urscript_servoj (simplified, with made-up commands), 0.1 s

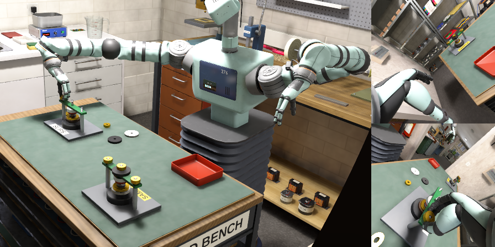R joints 73 70 -49 51 158 -114 -44, 555 -417 128, 1 1 -100, 16 99 1, 23, tips 13 22 105, 20 58 105, 5 57 105. L joints 71 126 -49 111 134 -74 33, 398 459 281, 0 0 -100, -100 0 0, 81, tips 13 10 103, 18 -89 104, 3 -90 105. Torso joints 240. Camera 1547 996 767, -72 -57 -40, -64 76 7
right: servoj([1.2731, 1.2258, -0.8628, 0.8863, 2.7544, -1.9885, -0.7644])
right: rq_move(183)
right: set_thumb([0.013, 0.022, 0.105])
right: set_index([0.020, 0.058, 0.105])
right: set_middle([0.005, 0.057, 0.105])
left: servoj([1.2420, 2.2062, -0.8584, 1.9346, 2.3327, -1.2892, 0.5802])
left: rq_move(0)
left: set_thumb([0.013, 0.010, 0.103])
left: set_index([0.018, -0.089, 0.104])
left: set_middle([0.003, -0.090, 0.105])
set_torso([0.240])

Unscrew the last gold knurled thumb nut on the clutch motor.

right: servoj([1.2853, 1.2131, -0.8678, 0.8677, 2.7587, -2.0171, -0.7628])
right: rq_move(174)
right: set_thumb([0.013, 0.021, 0.105])
right: set_index([0.020, 0.061, 0.105])
right: set_middle([0.005, 0.060, 0.105])
